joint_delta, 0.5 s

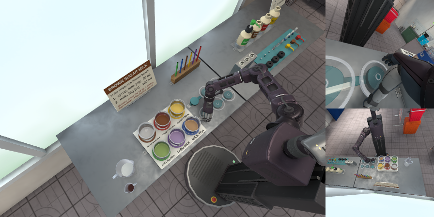R joints 55 53 -93 88 110 -61 -104, 355 -193 28, 0 0 -100, -56 83 0, 81, tips 13 -19 99, 18 98 99, 3 99 100, -11 99 97, -24 96 80. Torso joints 742. Base. Camera 362 353 1186, 20 -32 -93, -82 -57 2

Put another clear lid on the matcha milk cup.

R490492501484500504489500t497501500i500500500m500498501r500498501l500500500 B500500500
